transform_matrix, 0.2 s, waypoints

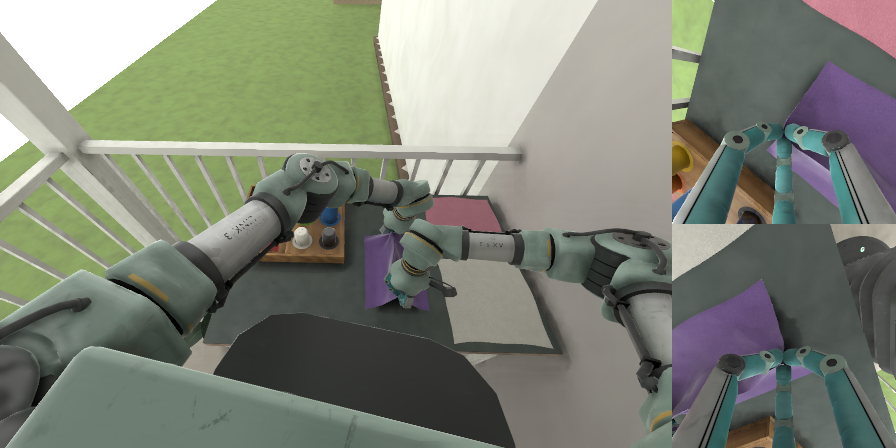R 395 -100 64, -2 -1 -100, -64 77 1, 2, tips 0 -9 144, 7 3 143, -9 5 144. L 612 -63 65, 34 6 -94, -31 -94 -17, 3, tips 0 10 145, 9 -5 146, -7 -4 145. Base. Head 12 52. Camera 97 14 706, 61 12 -79, 20 -98 0
right matrix: -0.769 -0.639 -0.022 0.395 -0.639 0.769 -0.005 -0.100 0.020 0.010 -1.000 0.064; gripper: 0.002; thumb: 0.000 -0.009 0.144; index: 0.007 0.003 0.143; middle: -0.009 0.005 0.144
left matrix: 0.889 -0.308 0.340 0.612 -0.348 -0.935 0.061 -0.063 0.299 -0.173 -0.938 0.065; gripper: 0.003; thumb: 0.000 0.010 0.145; index: 0.009 -0.005 0.146; middle: -0.007 -0.004 0.145
base: 0.000 0.000 0.000
head: 0.201 0.901

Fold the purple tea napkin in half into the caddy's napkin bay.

right matrix: -0.769 -0.639 -0.023 0.396 -0.639 0.769 -0.005 -0.100 0.021 0.011 -1.000 0.065; gripper: 0.000; thumb: 0.000 -0.001 0.140; index: -0.002 -0.002 0.137; middle: 0.002 -0.001 0.137
left matrix: 0.889 -0.308 0.339 0.611 -0.348 -0.936 0.062 -0.062 0.298 -0.173 -0.939 0.066; gripper: 0.000; thumb: 0.000 0.000 0.140; index: -0.007 0.004 0.136; middle: 0.007 0.004 0.136
head: 0.203 0.901
